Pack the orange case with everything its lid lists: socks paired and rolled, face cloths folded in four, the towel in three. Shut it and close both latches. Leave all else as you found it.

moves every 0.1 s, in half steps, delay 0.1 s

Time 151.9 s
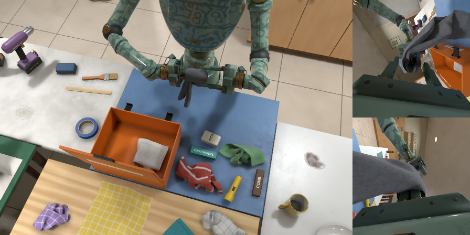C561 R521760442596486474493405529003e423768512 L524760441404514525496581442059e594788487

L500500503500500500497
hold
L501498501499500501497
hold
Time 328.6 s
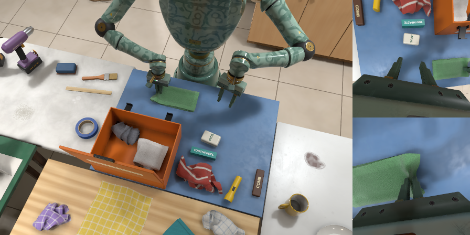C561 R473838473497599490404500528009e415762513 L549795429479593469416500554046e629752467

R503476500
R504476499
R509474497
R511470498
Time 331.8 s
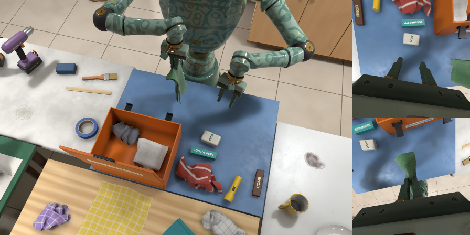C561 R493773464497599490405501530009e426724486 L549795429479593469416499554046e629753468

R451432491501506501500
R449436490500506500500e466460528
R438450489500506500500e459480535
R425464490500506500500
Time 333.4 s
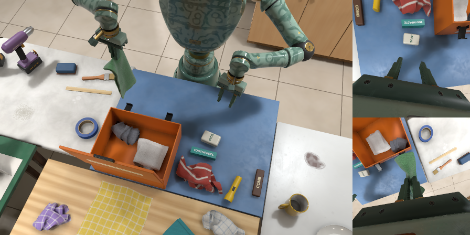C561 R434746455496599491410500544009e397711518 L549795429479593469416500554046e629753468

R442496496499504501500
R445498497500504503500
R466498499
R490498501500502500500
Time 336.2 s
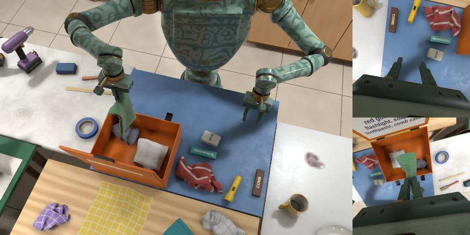C561 R444745405497599490404500528009e405712466 L575795406486593465407500536046e645753460

hold
hold
hold
hold
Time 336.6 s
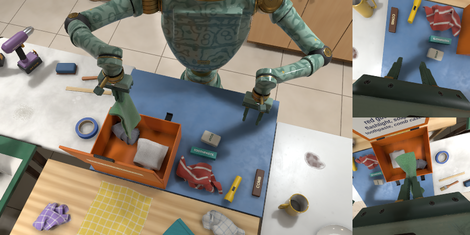C561 R444745405497599490404500528009e405712466 L575795405486593465407500536046e645753460

hold
hold
hold
hold
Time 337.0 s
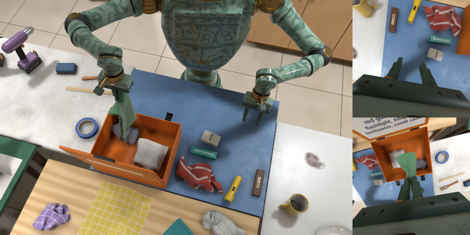C561 R444745405497600490404500528009e405712466 L575795405486593465407500536046e645753460

hold
hold
hold
hold
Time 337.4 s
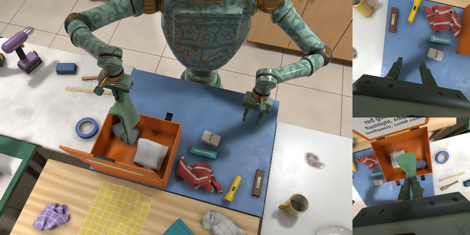C561 R444745405497600490404500528009e405712466 L575795405486593465407500536046e645753460

hold
hold
hold
hold
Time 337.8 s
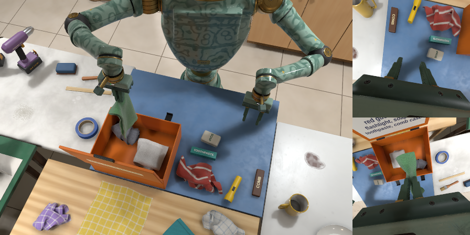C561 R444745405497600490404500528009e405712466 L575795405486593465407500536046e645753460

hold
hold
hold
hold
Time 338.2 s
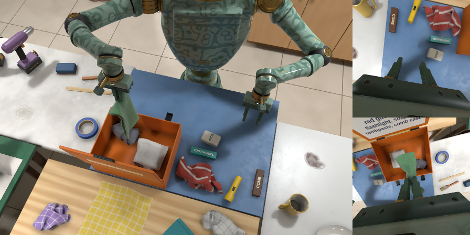C561 R444745405497600490404500528009e405712466 L575795405486593465407500536046e645753460

hold
hold
hold
hold
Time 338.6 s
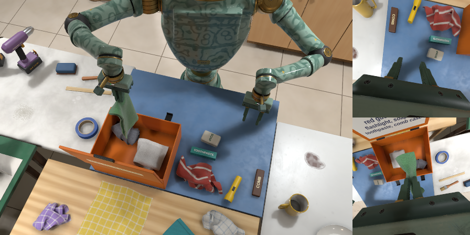C561 R444745405497600490404500528009e405712466 L575795405486593465407500536046e645753460

hold
hold
hold
hold
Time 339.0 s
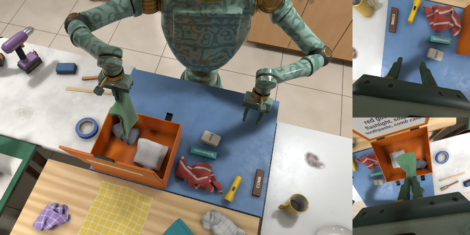C561 R444745405497600490404500528009e405712466 L575795405486593465407500536046e645753460

hold
R494510484
R487522466
R485526457
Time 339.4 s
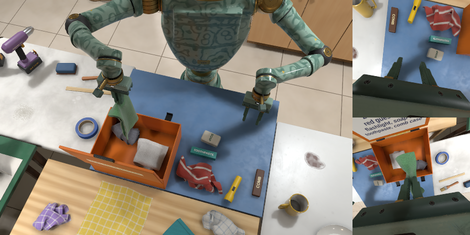C561 R443747402497600491404500528009e405713465 L575795406486593465407500536046e645753460

R485526457
R484526460
R486526461
R491532470
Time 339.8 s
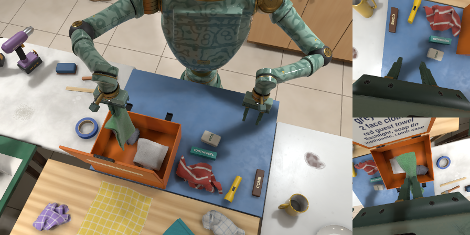C561 R440753393497600491404500528009e409716460 L575795405486593465407500536046e645753460

R495540480
R496542484
R498544486
R499544487
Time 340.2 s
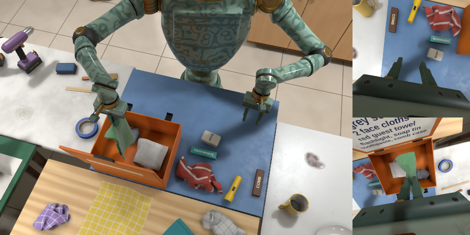C561 R438762388497600491404500528009e411721458 L575795405486593465407500536046e645753460

R498542486
R498542486
R499544487
R499542493
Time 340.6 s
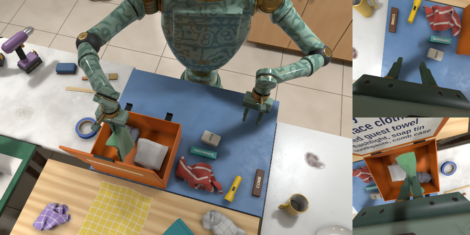C561 R438772384497600491404500528009e413726456 L575795405486593465407500536046e645753460

R497542497
R499542499
R500540500
R500540500
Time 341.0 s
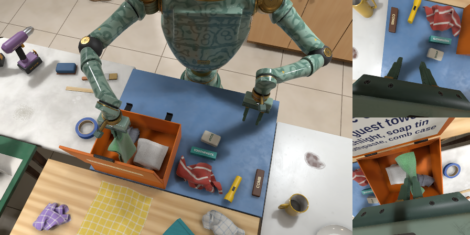C561 R438782383497600491404500528009e414731456 L575795405486593465407500536046e645753460

R499540499
R493532501497500497500
R486522505496498493500
R480518508497498491500
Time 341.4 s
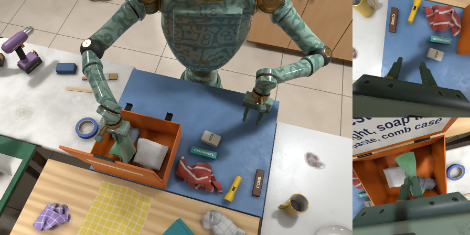C561 R437790383499599490404502528009e414735457 L575795405486593465407500536046e645753460

R480516508497500491500
R481518506496500493500
R481518506499500496500
R481518506500500497500
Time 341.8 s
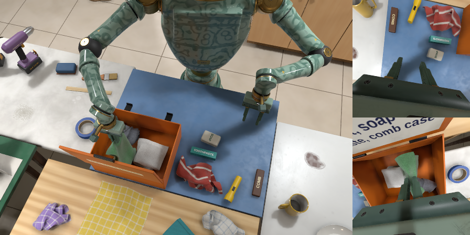C561 R432794385504599488404507528009e411738461 L575795405486593465407500536046e645753460

R483518505499500496500
R484520506
R481518506497500497500
R481520506499500499500
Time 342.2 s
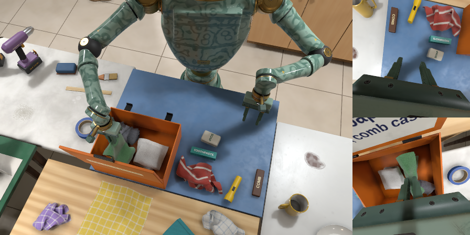C561 R428799386506599487404510528009e410739463 L575795405486593465407500536046e645753460

R483520505501500501500
R484520506
R484522506500500503500
R481522506
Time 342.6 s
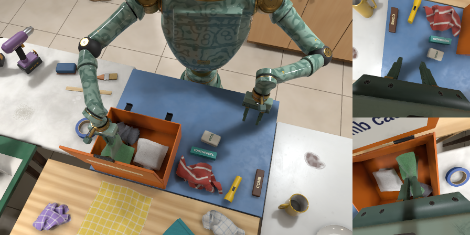C561 R424803387506599488404509528009e409741465 L575795405486593465407500536046e645753460

R481520506500500503500
R484520506501498507500
R486522505502498511500
R487522504504500513500
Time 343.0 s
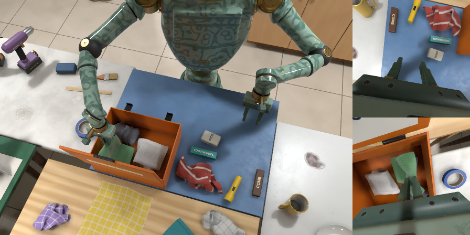C561 R420808388501599489404505528009e409743466 L575795405486593465407500536046e645753460

R487520504504500513500
R487520507502500511500
R488520505504500513500
R496522501505500517500
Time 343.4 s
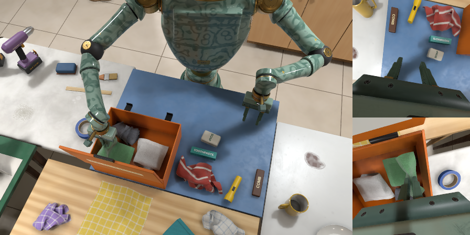C561 R417813389492599491404495528008e411744464 L575795405486593465407500536046e645753460

R504524499505500520500
R507524499506500521500
R507522499506500521500
R504512499502500514500
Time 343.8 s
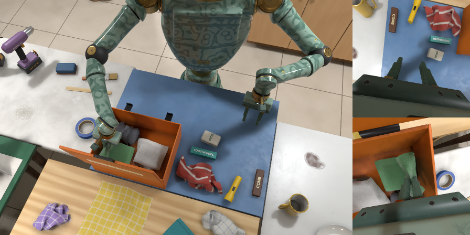C561 R418819389478597496406480527008e415747460 L575795405486593465407500536046e645753460

hold
hold
hold
hold
hold
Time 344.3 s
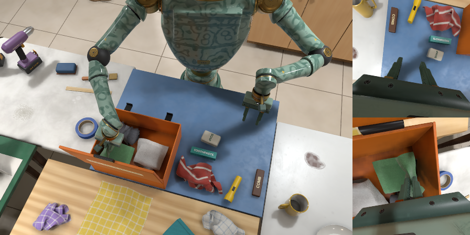C561 R418820389474596496407476527008e417748459 L575795405486593465407500536046e645753460

hold
R506506500503500506500
R513512496505500512500
R516514494505500514500
R514514495504500516500
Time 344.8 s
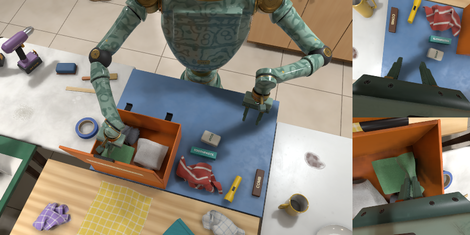C561 R420821388470595498408472527008e420749457 L575795406486593465407500536046e645753460

R513514496502500514500
R513512496504500513500
R514512495502500511500
R514512495501500510500
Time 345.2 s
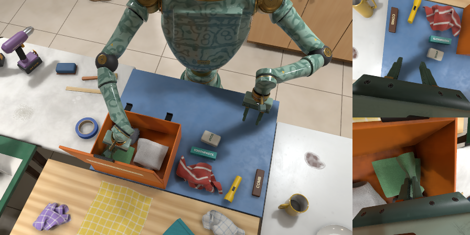C561 R423825387460592501411462526008e427751453 L575795405486593465407500536046e645753460

R511512498504500510500
R510512496504500510500
R512514495503500509500
R513514496503500509500
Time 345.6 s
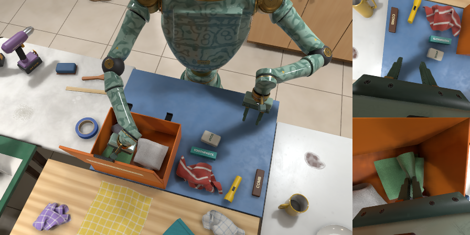C561 R425828386454589503414455525008e433753450 L575795405486593465407500536046e645753460

R510512496503498509500
R509512497501498507500
R507514499501500507500
R507514499501500507500
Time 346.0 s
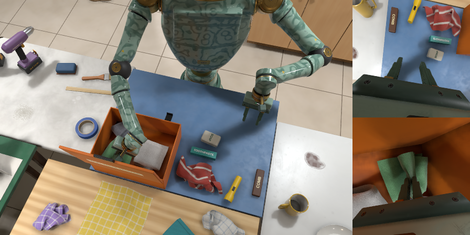C561 R428831385449586504417450524008e440755447 L575795405486593465407500536046e645753460

hold
hold
hold
R500500500
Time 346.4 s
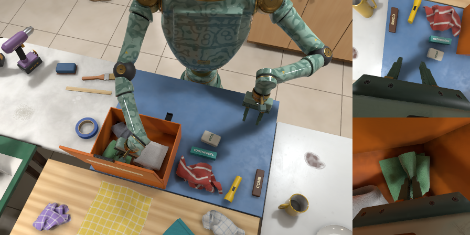C561 R429833385446584505419447524008e443756446 L575795405486593465407500536046e645753460

hold
R503498500500500497512
R504496499497500494500
R509494497497500491524
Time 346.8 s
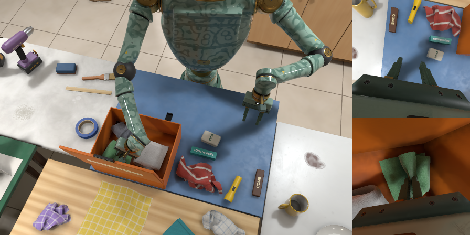C561 R429833384447585505418448523008e443756446 L575795405486593465407500536046e645753460

R511492498498500489500
R516488496496500487512
R516488496496500487500
R511484498495500486503
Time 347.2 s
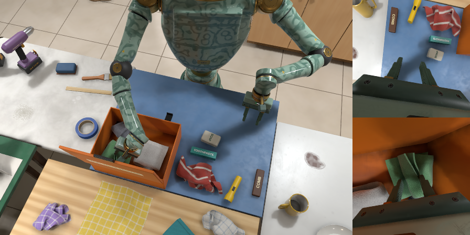C561 R432831384454589502414455525044e439755447 L575795405486593465407500536046e645753460

R508474500494500481500
R507468502494500479503
R507466502495500477500
R503464503494500479495
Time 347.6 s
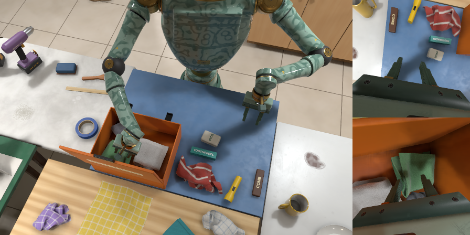C561 R434826383466594498409468526050e431752450 L575795405486593465407500536046e645753460

R500462506495502480500
R497462508495502480495
R496460507495500480500
R497470506496500484500
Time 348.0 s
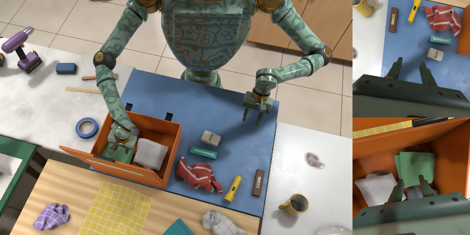C561 R434818384482598494405484528040e422749455 L575795405486593465407500536046e645753460

R498486504
hold
hold
hold
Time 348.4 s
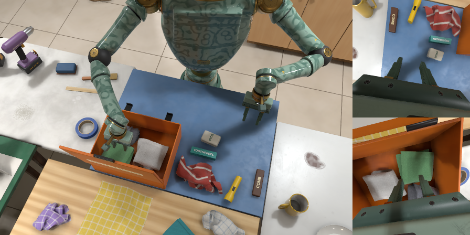C561 R433814385488599493404491528040e419748458 L575795405486593465407500536046e645753460

R514496498500486497500
R528492495500474494500
R534490496500472494500
R534490496500470494500
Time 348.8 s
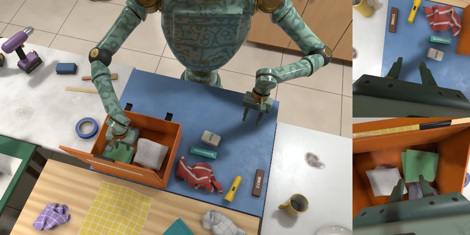C561 R437813384492599492401494516040e419748457 L575795405486593465407500536046e645753460

R534492496500470494500
R534492496502470493503
R533490494502470493500
R533492494500470494500
